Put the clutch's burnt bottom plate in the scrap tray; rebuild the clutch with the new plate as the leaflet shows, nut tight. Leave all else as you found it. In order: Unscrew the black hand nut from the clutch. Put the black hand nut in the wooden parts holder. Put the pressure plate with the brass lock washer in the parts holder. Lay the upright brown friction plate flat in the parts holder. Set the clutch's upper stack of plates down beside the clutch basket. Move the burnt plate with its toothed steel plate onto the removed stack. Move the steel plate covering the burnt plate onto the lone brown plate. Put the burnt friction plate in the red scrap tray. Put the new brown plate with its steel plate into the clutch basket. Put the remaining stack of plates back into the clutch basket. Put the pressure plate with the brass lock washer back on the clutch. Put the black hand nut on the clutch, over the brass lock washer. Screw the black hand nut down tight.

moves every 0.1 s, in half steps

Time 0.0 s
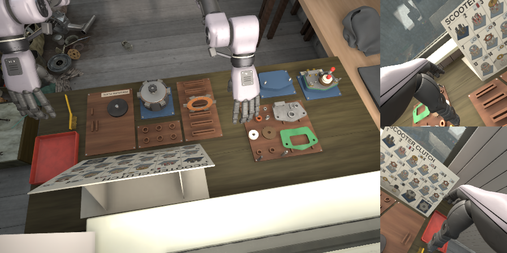C565 R400633337500600500516500401096t515488623i526605624m505606625r484606622l460602603e394611437 L534654343500600500484500599096t515512623i526395624m505394625r484394622l460398603e508608444

hold
E499510
E497532
E495556
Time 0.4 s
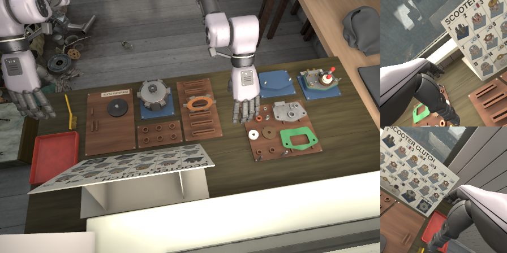C565 R400633337500600500516500401096t515488623i526605624m505606625r484606622l460602603e394611437 L534654343500600500484500599096t515512623i526395624m505394625r484394622l460398603e508608444

E495567
E496554
hold
hold
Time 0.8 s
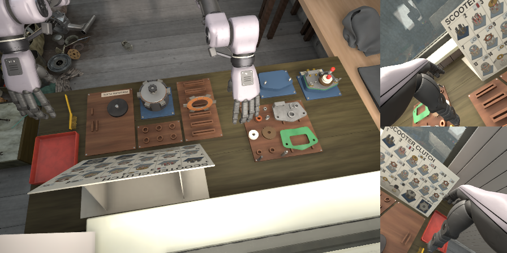C565 R400633337500600500516500401096t515488623i526605624m505606625r484606622l460602603e394611437 L534654343500600500484500599096t515512623i526395624m505394625r484394622l460398603e508608444

hold
hold
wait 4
Rr501490501l500498501
Rr504458494l505476507
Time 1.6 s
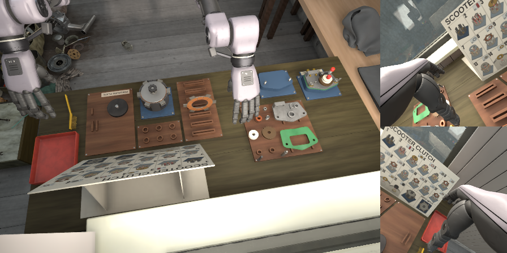C565 R400633337500600500516500401096t515488623i526605624m505606625r485599623l461600604e394611437 L534654343500600500484500599096t515512623i526395624m505394625r484394622l460398603e508608444

Rr505437467l511447495
Rr503450447l512440467
Rr501479458l507463454
Rr500497480l501490466
